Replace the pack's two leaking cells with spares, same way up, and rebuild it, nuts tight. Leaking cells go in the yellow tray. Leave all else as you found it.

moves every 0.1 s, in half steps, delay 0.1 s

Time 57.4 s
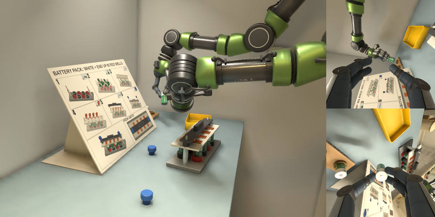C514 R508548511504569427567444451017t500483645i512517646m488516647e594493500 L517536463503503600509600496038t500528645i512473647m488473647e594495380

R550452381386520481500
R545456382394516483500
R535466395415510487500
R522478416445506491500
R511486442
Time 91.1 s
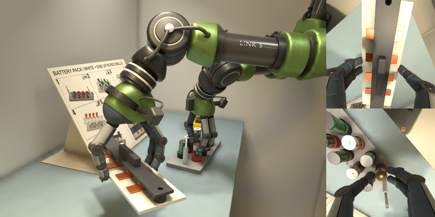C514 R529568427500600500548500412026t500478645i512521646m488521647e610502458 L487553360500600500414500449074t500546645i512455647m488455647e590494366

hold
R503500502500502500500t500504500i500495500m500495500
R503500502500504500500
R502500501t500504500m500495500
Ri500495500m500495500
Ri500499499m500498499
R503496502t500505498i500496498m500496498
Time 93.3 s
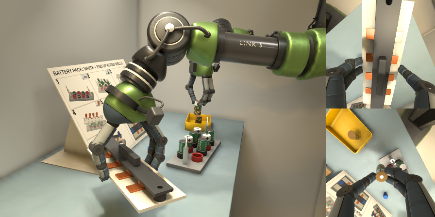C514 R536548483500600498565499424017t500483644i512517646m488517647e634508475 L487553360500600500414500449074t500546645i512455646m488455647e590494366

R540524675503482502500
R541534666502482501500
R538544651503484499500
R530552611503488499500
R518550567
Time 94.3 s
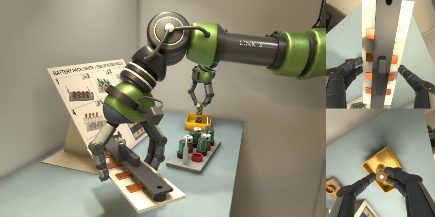C514 R544560522500600500575500434017t500482645i512516646m488516646e637508475 L487553360500600500414500449074t500546645i512455646m488455647e589494366

hold
R503504499
R503510502
R505522503498500499500
R507534504
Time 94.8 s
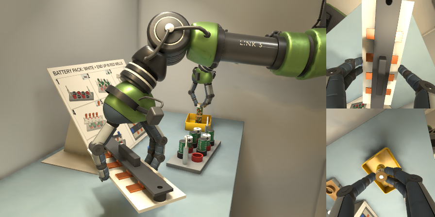C514 R545562522500600500575500434017t500482645i512516646m488516646e637508475 L487553360500600500414500449074t500546645i512455646m488455647e589494366

R505542503
R503544502
R502534501
R503524499
R503514499
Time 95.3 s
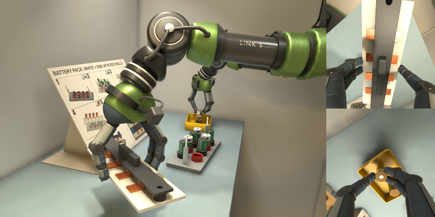C514 R545570523501600499575499434017t500482645i512516646m488516646e637508476 L487553360500600500414500449074t500546645i512455646m488455647e589494366

hold
hold
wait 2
R503498499498504499500t500504499i500497499m500496499
R502496501498508499500t500501500i500499500m500499500
R502496501t500498500i500502500m500502500
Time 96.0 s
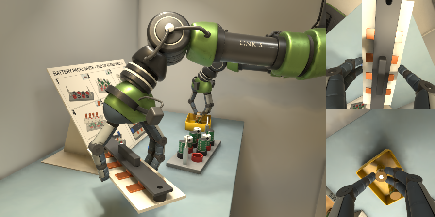C514 R545571522501600499574499433018t500482645i512517646m488516646e636508476 L487553360500600500414500449074t500546645i512455646m488455647e589494366

Rt500497500i500503500m500503500
Rt500496500i500504500m500504500
R503494499t500492500i500508500m500508500
R503482499t500494500m500508500
R501468498t500495500i500506500
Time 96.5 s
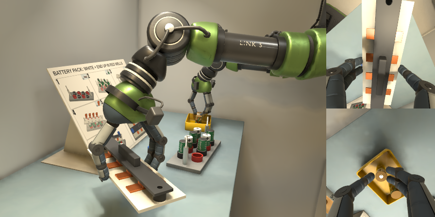C514 R545570523501600499573498431030t500475645i512523646m488522647e636508476 L487553360500600500414500449074t500546645i512455646m488455647e589494366

R493454500
R478450501500502500500
R441456505500504500500
R403466507500508500500
R368476510501510498500
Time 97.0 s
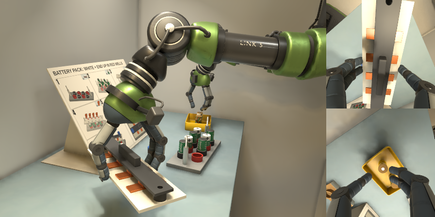C514 R540562523501600499572498430038t500472645i512527646m488527647e630507479 L488553360500600500414500449074t500546645i512455646m488455647e589494366

R350480513501510498500
R342482511502510501500
R342482511502510501500
R343480509502510504500
R350480509502510504500
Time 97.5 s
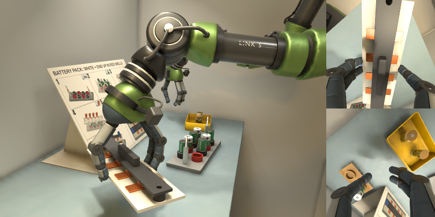C514 R509559525502600499567498425038t500472645i512527646m488527647e600499487 L487553360500600500414500449074t500546645i512455646m488455647e590494366

R372490508502508504500
R404502505501506503500
R442518503501504503500
R474526501
R494522499
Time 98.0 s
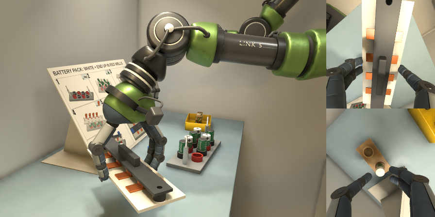C514 R487560526501600500563499422038t500472645i512527646m488527647e580486491 L487553360500600500414500449074t500546645i512455646m488455647e590494366

hold
hold
hold
hold
R504508500t500504500i500496500m500496500
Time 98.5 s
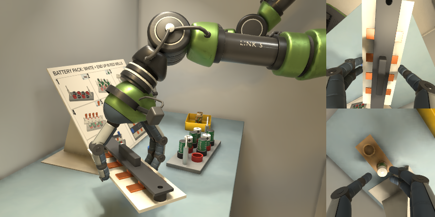C514 R487562526500600500563500422038t500472645i512527646m488527647e580486491 L487553360500600500414500449074t500546645i512455646m488455647e590494366

R505518499i500495500m500495500
R507526497t500504500m500495500
R508526495t500504500i500495500m500495500
R507518497t500504500i500495500m500495500
Rt500504500m500495500
